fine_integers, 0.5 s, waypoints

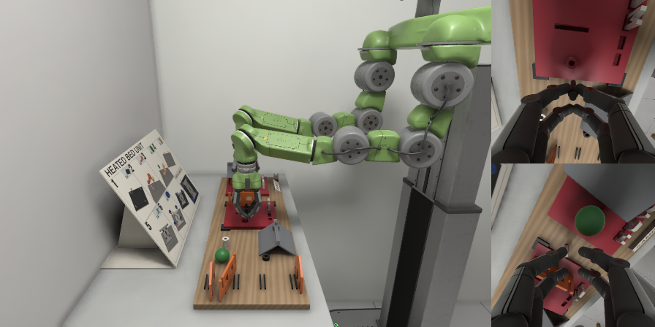R 570 -185 116, 0 0 -100, -84 -55 1, 16, tips 18 -16 147, 18 16 147, -18 15 146, -18 -15 146. L 573 69 95, 0 1 -100, -100 -5 0, 5, tips 18 10 146, 18 -11 146, -18 -5 146, -18 6 146. Base. Camera 596 977 582, -2 -94 -33, -100 2 -1
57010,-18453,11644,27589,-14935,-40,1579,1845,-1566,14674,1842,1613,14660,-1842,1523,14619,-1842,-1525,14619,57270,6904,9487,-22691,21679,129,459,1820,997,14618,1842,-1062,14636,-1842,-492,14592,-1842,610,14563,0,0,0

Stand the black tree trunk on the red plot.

56997,-18454,11639,27579,-14948,-34,1600,1845,-1499,14624,1842,1603,14665,-1842,1522,14615,-1842,-1525,14615,57916,3603,8806,-22707,21710,25,0,1819,13,14241,1842,472,13962,-1842,861,13932,-1842,-667,13921,2,1,1
